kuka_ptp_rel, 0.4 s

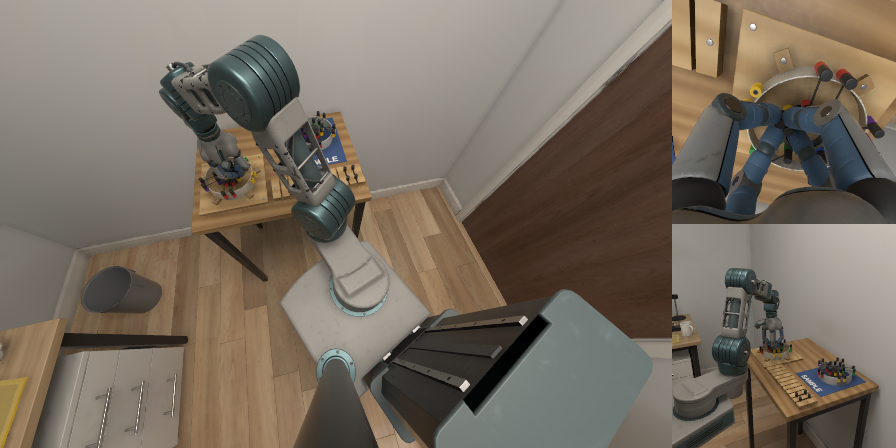R joints 4 -25 15 106 6 58 -23, 581 101 78, 4 -4 -100, 78 63 0, 17, tips 0 -17 156, 11 0 157, 0 19 156, -11 0 157. Torso joints 511. Base. Camera -9 125 651, 37 -27 -89, -59 -81 0

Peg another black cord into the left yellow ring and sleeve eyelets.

PTP_REL {A1 0.04, A2 0.03, A3 0.98, A4 0.58, A5 -0.25, A6 -1.55, A7 0.23}
GRIP(2.2)
SET_index({index_x 0.9, index_y -1.0, index_z 0.9})
SET_middle({middle_x 0.0, middle_y -0.3, middle_z -1.0})
SET_ring({ring_x -0.8, ring_y -1.0, ring_z 0.9})
